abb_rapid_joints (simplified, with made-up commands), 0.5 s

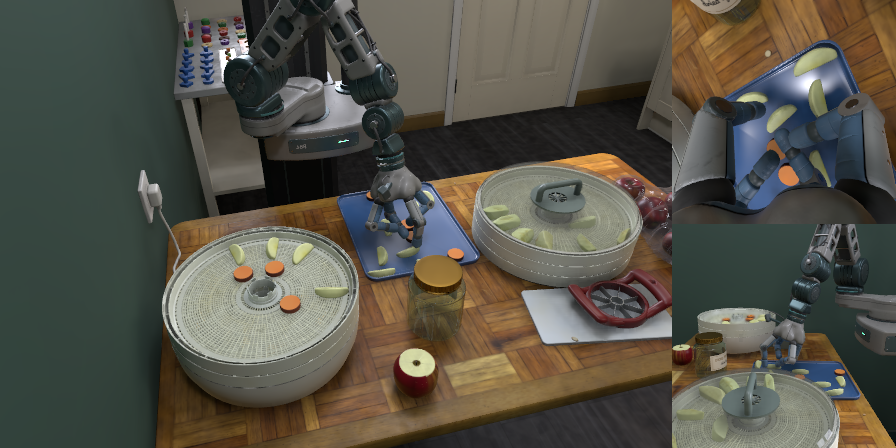R joints 38 -91 33 125 11 5 -148, 472 169 39, 32 11 -94, -89 -31 -34, 23, tips 0 -46 158, 21 0 125, 0 -4 146, -21 0 125. Torso joints 585. Base. Camera 1352 -114 772, -79 12 -60, 18 98 -5
MoveAbsJ [37.8,-91.5,33.1,125.1,11.4,5.3,-148.1], v10, fine, tool0;
g_MoveTo 22.9;
Set_thumb [0.0,-45.6,157.7];
Set_index [20.5,0.0,124.6];
Set_middle [0.0,-3.7,146.1];
Set_ring [-20.5,0.0,124.6];
Set_torso [584.6];
Set_base [0.0,0.0,0.0];

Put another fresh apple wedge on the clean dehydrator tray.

MoveAbsJ [37.5,-91.1,34.8,124.7,11.3,4.1,-148.1], v20, fine, tool0;
Set_thumb [0.0,-45.0,157.2];
Set_index [20.5,0.0,124.5];
Set_middle [0.0,-3.9,146.9];
Set_ring [-20.5,0.0,124.5];
